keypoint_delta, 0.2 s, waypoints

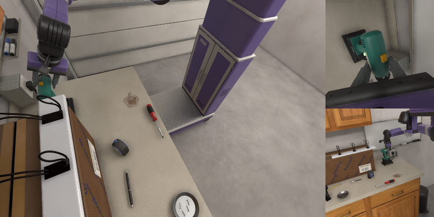R -440 482 422, -53 84 -5, -77 -51 -37, 47. Camera 667, 8 82 57, 100 -9 0

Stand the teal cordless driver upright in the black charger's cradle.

R497500505492495494508505502
